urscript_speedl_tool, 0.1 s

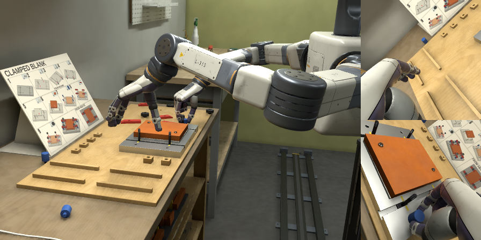R 27 438 1470, -4 100 -3, -92 -5 -38, 7, tips 17 32 124, 15 63 125, 7 45 62, -10 43 56, -22 42 51. L -102 317 1019, -1 100 0, 93 1 -37, 96, tips 15 13 123, 21 -106 124, 4 -107 125, -13 -107 122, -28 -105 102. Base. Camera 494, 1 29 96, 100 -3 0

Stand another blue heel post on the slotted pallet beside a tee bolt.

speedl(in_tool([-0.001, -0.002, 0.010, 0.00, 0.00, 0.00]), a=5) # right
rq_move(255) # right
set_thumb([-0.014, -0.020, 0.011]) # right
set_index([-0.009, 0.016, 0.006]) # right
set_middle([0.000, 0.000, 0.000]) # right
set_ring([0.000, 0.000, 0.000]) # right
set_little([0.000, 0.000, 0.000]) # right
speedl(in_tool([0.000, 0.000, 0.000, 0.00, 0.00, 0.00]), a=5) # left
rq_move(0) # left
set_thumb([0.000, 0.000, 0.000]) # left
set_index([0.000, 0.000, 0.000]) # left
set_middle([0.000, 0.000, 0.000]) # left
set_ring([0.000, 0.000, 0.000]) # left
set_little([0.000, 0.000, 0.000]) # left
set_base([0.000, 0.000, 0.00])
